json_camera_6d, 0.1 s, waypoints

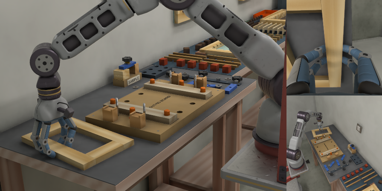R -241 143 1237, 4 94 34, -67 28 -69, 35, tips 19 -25 145, 18 26 146, -18 26 146, -18 -25 145. Base. Camera 531, -5 -94 -34
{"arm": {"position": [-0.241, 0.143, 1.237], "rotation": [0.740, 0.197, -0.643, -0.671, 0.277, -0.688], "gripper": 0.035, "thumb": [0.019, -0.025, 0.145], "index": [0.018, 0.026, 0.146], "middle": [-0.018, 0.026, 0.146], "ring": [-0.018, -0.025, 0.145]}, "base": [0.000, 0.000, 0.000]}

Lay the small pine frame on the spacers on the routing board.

{"arm": {"position": [-0.241, 0.131, 1.232], "rotation": [0.740, 0.198, -0.643, -0.672, 0.277, -0.687], "gripper": 0.020, "thumb": [0.019, 0.008, 0.129], "index": [0.018, -0.022, 0.117], "middle": [-0.018, -0.021, 0.119], "ring": [-0.018, 0.021, 0.119]}, "base": [0.000, 0.000, 0.000]}
